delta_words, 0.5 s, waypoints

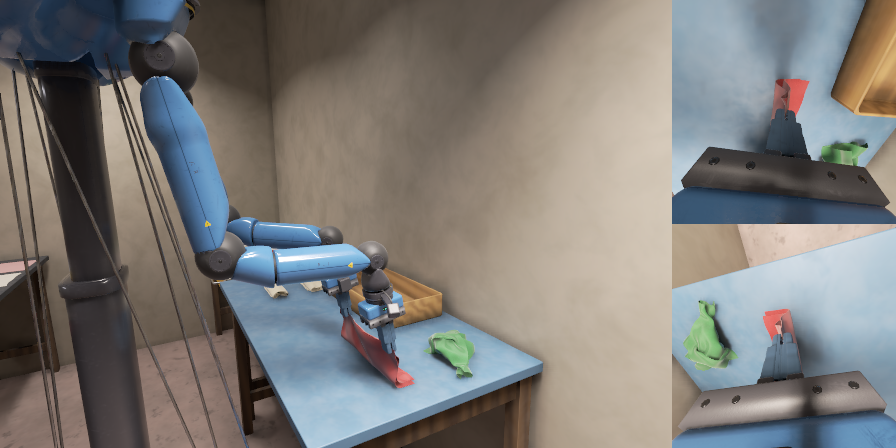R 107 439 827, 17 98 7, -90 18 -40, 2. L 12 440 1042, 17 98 6, 90 -18 40, 2. Base. Camera 541, -1 17 99, 100 4 0

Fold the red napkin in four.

R left 32 down 33 near 14 tipaway 3 tipright 7 open 1 L left 33 down 33 near 13 tipaway 3 tipright 7 open 3 B500500500
